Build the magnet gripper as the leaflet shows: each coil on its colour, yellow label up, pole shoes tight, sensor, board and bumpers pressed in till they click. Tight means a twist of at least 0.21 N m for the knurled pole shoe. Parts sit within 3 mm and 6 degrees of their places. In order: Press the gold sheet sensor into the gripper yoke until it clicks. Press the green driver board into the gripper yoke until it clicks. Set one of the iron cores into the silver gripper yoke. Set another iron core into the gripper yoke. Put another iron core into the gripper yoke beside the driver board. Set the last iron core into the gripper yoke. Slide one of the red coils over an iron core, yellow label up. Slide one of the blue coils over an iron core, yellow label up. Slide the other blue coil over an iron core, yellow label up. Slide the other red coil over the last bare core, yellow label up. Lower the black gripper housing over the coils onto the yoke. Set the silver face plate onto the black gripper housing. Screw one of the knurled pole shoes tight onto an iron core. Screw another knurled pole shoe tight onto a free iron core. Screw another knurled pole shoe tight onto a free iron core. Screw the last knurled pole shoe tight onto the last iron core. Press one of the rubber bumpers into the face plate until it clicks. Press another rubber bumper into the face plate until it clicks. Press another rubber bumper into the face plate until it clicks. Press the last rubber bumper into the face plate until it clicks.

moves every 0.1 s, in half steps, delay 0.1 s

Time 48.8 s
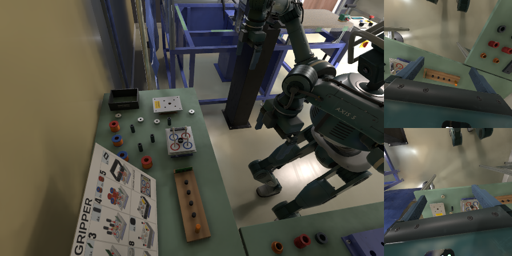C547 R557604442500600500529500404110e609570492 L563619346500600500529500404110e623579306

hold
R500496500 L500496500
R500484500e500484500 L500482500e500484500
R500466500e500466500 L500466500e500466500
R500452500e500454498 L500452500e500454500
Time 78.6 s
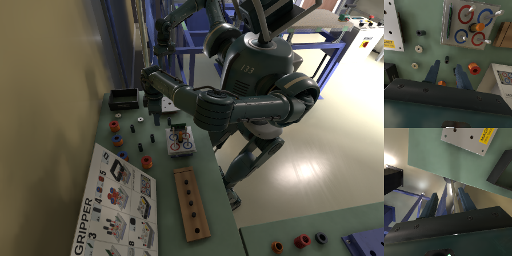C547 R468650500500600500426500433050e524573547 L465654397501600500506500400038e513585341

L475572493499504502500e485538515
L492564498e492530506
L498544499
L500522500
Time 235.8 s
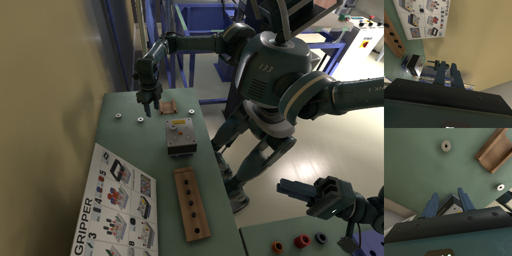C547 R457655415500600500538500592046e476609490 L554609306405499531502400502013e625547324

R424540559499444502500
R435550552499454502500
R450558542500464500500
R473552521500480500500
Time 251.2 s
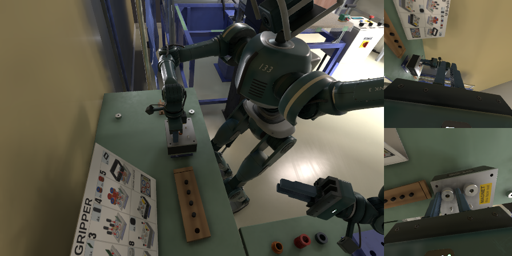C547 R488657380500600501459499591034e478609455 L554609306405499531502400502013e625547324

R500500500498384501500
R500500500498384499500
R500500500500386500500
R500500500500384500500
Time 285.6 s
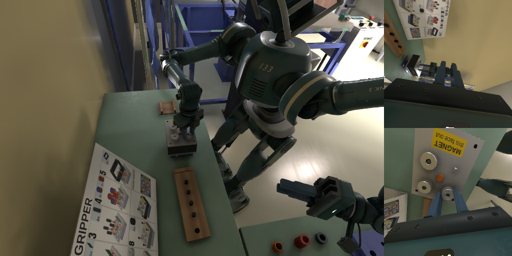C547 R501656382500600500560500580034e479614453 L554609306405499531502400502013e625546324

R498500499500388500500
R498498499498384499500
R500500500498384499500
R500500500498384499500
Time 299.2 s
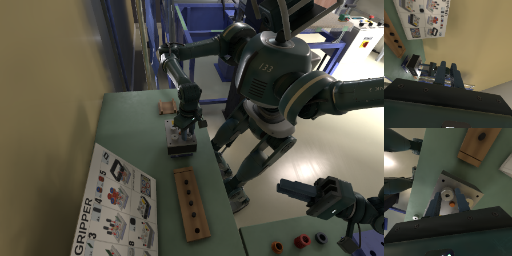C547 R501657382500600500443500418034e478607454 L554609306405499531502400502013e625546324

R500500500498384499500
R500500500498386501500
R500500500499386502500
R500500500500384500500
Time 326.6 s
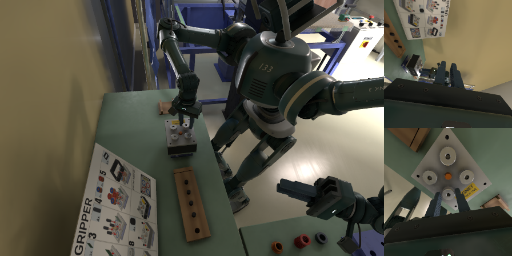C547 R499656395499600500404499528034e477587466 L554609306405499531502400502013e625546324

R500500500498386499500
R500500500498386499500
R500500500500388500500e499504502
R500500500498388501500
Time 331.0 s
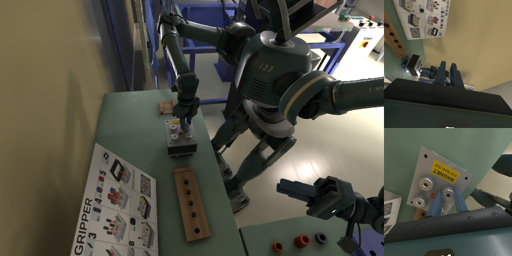C547 R499657395500600500576500565028e479580465 L554609306405499531502400502013e625546324

R502500499502526499500
hold
hold
R502500499499454498510
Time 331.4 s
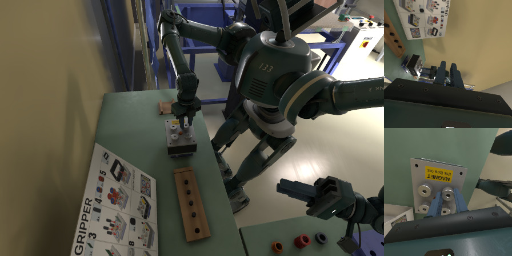C547 R499657395500600501583500556028e479579465 L554609306405499531502400502013e625546324

R502500499498408499506
R500500500498388499500
R500500500500386500500e498508501
R500500500500386500500
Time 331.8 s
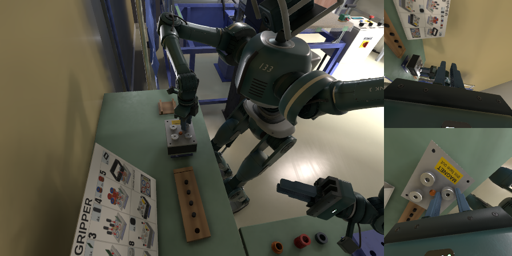C547 R499657395500600500536500593034e478582465 L554609306405499531502400502013e625546324

R500500500498386501500
R500500500498388501500
R500500500498386499500
R500500500498386499500
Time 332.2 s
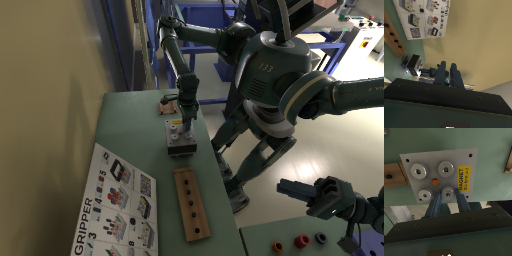C547 R499657395500600500456499590034e477584466 L554609306405499531502400502013e625546324

R498500499498386501500
R500500500498388501500e499504502
R500500500500386500500
R500500500500386500500
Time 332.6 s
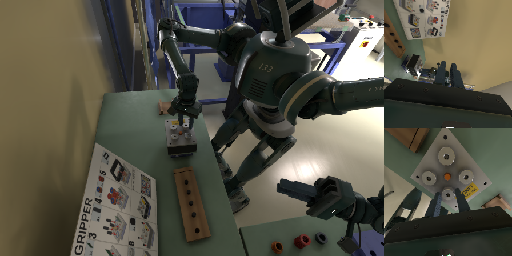C547 R499657395500600500405500530034e477587466 L554609306405499531502400502013e625546324

R500500500498386501500
R500500500498386501500
R500500500498386499500e499504502
R500500500500386500500
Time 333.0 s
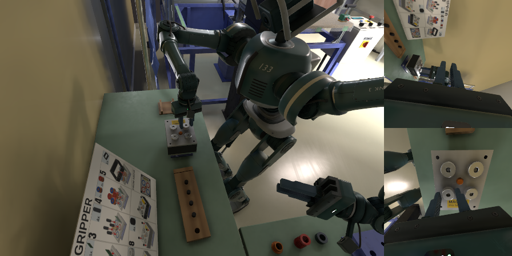C547 R499657395499600500413499451034e476589467 L554609306405499531502400502013e625546324

R500500500498386499500
R502500501498386499500
R500500500498388501500
R500502500499386502500e498506499
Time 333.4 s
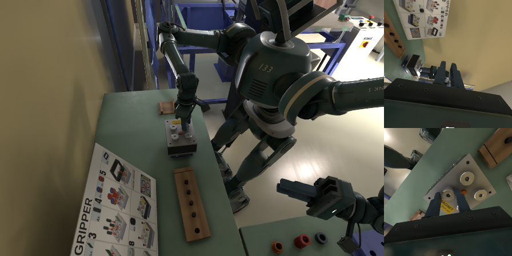C547 R499656395500600499487499401034e476591467 L554609306405499531502400502013e625547324

R500500500499386502500
R500500500498386499500
R500502500498386499500
R500500500500386500500e500500500
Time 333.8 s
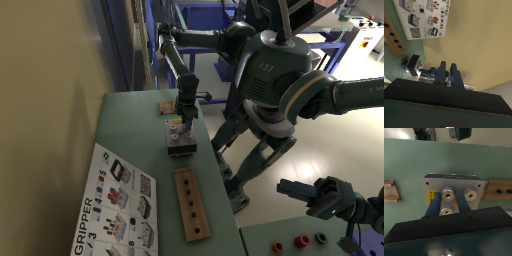C547 R499657395501600499555499417034e476592467 L554609306405499531502400502013e625546324

R500500500499388502500
R500500500498386501500
R500500500498400499466
R499500502500476500500
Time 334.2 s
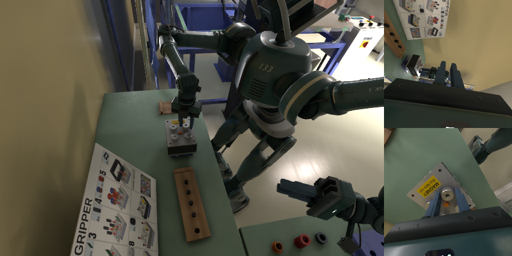C547 R499657395501600500599499489031e476594467 L554609306405499531502400502013e625546324

R500500500502558501500
R501500498502604501500
R501500498502614499500e501490498
R501500498500616500500
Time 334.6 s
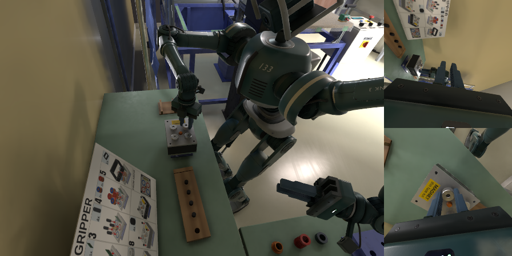C547 R499657395500600500584500445028e476594467 L554609306405499531502400502013e625546324

R500500500500614500500
R500500500500614500500
R500500500502614499500e502488499
R500500500502614499500
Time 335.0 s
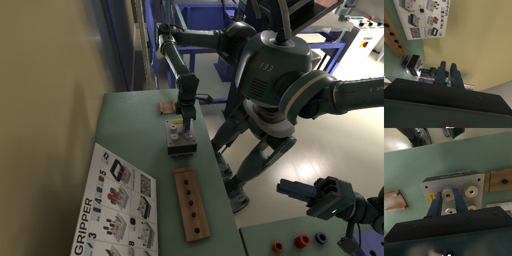C547 R499657395500600499517499402028e476592467 L554609306405499531502400502013e625546324

R500500500502614499500
R499500502502614501500
R499500502502614501500
R499500502502614499500
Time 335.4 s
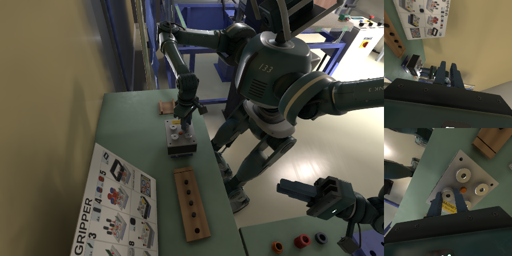C547 R499657395500600499440499420028e476590467 L554609306405499531502400502013e625546324

R499500502502614499500
R499500502502616499500
R501500502502614499500e503482497
R501500502502614499500
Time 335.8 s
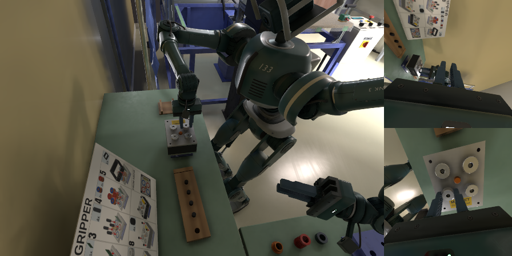C547 R499657395499600499401499489028e476589467 L554609306405499531502400502013e625547324

R501500502503614497500
R501500502503614497500
R503500503502614499500
R503500503502612499500
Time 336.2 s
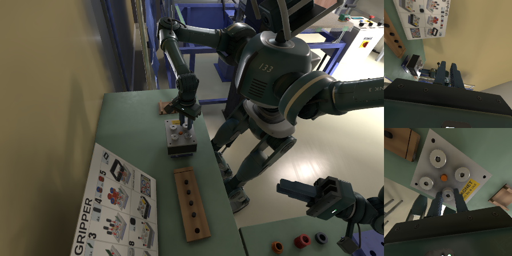C547 R499657395499600500431500572028e477586466 L554609306405499531502400502013e625546324

R504500501502614499500
R504500501502616499500
R504500501502616499500e503486497
R504500501501614498500
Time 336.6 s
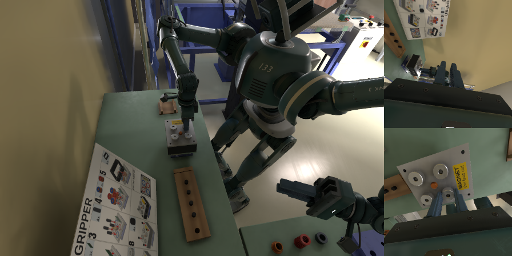C547 R499657395499600500505500600028e477584466 L554609306405499531502400502013e625546324

R504500501501614498500
R504500499501612496500e506482495
R504500499501606496500
R504500499502570499500
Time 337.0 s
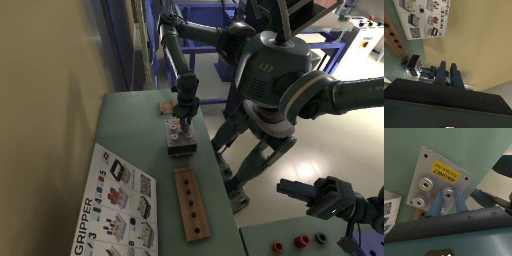C547 R499657395500600500569500573028e478581466 L554609306405499531502400502013e625546324

R502500499502528499500
hold
hold
R502500499499454498510
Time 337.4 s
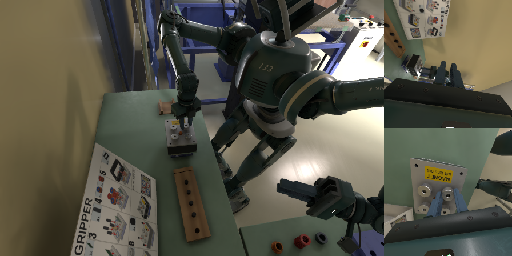C547 R499657395499600500583500556028e479579465 L554609306405499531502400502013e625546324

R502500499499408498506
R502500501498388499500
R500500500498386501500
R500500500499386502500
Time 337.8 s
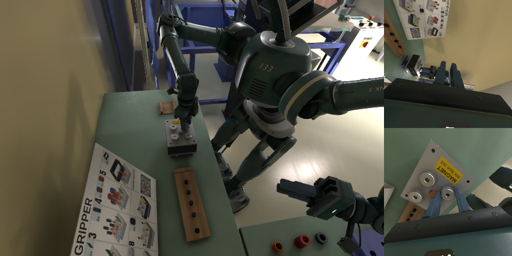C547 R499657395500600500536500593034e478582465 L554609306405499531502400502013e625546324

R500500500500386500500
R500500500498386499500e498510501
R498500499498386501500
R500500500498386501500
